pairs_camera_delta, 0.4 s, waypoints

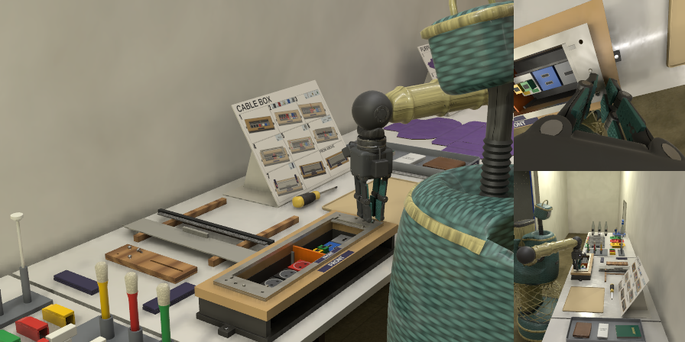R 256 90 1674, 3 95 29, 94 -13 32, 18. Base. Camera 698, -2 -95 -30

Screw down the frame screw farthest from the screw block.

position x=-6 y=+6 z=-4 rotation rx=-1.4 ry=-47.0 rz=-14.5 | base forward=+1 left=+0 turn_left=+0.0
